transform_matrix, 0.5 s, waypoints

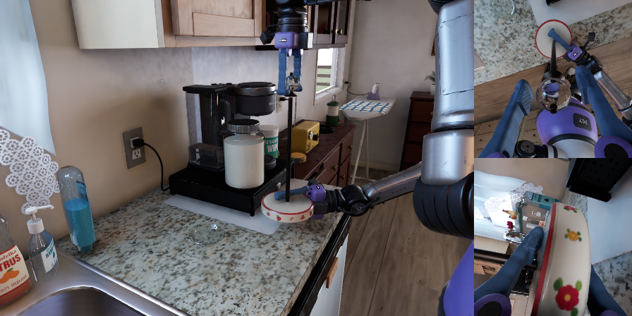R 495 346 78, 21 98 0, 0 0 -100, 26. L 475 336 399, 0 0 -100, 66 -75 0, 58. Camera -247 649 496, 91 -23 -34, -25 -97 -2
right matrix: 0.978 0.004 0.207 0.495 -0.207 -0.001 0.978 0.346 0.004 -1.000 0.000 0.078; gripper: 0.026
left matrix: 0.751 0.661 -0.004 0.475 0.661 -0.751 0.000 0.336 -0.003 -0.003 -1.000 0.399; gripper: 0.058

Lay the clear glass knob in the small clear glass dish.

right matrix: 0.978 0.003 0.207 0.494 -0.207 -0.001 0.978 0.346 0.003 -1.000 -0.001 0.079; gripper: 0.000
left matrix: 0.750 0.662 -0.003 0.475 0.662 -0.750 0.000 0.336 -0.003 -0.002 -1.000 0.398; gripper: 0.021
